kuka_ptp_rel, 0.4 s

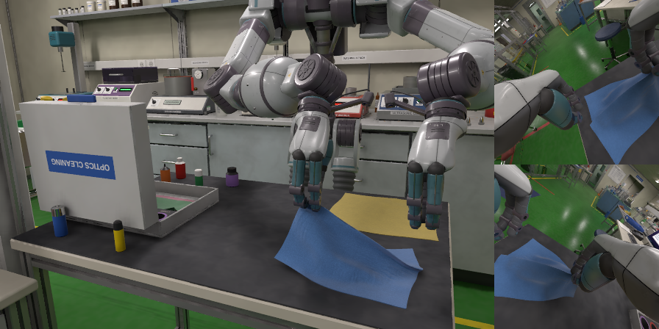R joints 66 0 -63 69 15 -78 58, 801 192 119, 1 0 -100, 100 -1 1, 0, tips 22 53 151, 31 70 154, 6 68 152. L joints 59 50 -53 83 48 -55 29, 810 386 116, 0 0 -100, -100 1 0, 3, tips 20 -45 153, 31 -69 155, 6 -68 154. Torso joints 552. Base. Camera 1510 387 377, -88 -41 -25, -42 91 -3

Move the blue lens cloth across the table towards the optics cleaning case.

L: PTP_REL {A1 -0.55, A2 -0.52, A3 -0.11, A4 -0.43, A5 -0.69, A6 0.59, A7 0.30}
L: GRIP(14.3)
L: SET_thumb({thumb_x 0.3, thumb_y 3.2, thumb_z 0.4})
L: SET_index({index_x -0.1, index_y -3.2, index_z -0.1})
L: SET_middle({middle_x 0.0, middle_y -4.8, middle_z -0.2})
